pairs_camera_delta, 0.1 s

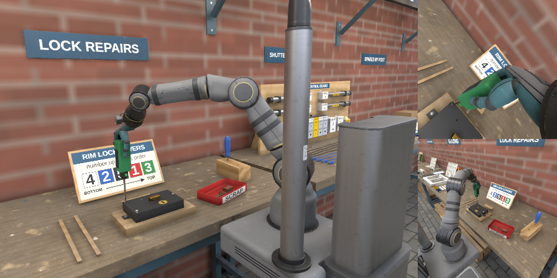R -293 45 971, 0 98 17, -73 -12 68, 35, tips 22 13 104, 18 61 106, 4 59 105. Base. Camera 1352, -3 -98 -20

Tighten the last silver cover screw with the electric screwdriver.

position x=+0 y=-4 z=-1 rotation rx=-0.9 ry=-10.3 rz=-2.0 grip=-16 thumb thumb_x=+6 thumb_y=+36 thumb_z=-13 index index_x=-1 index_y=-19 index_z=-5 middle middle_x=+0 middle_y=-15 middle_z=-6 | base forward=+0 left=+0 turn_left=+0.0
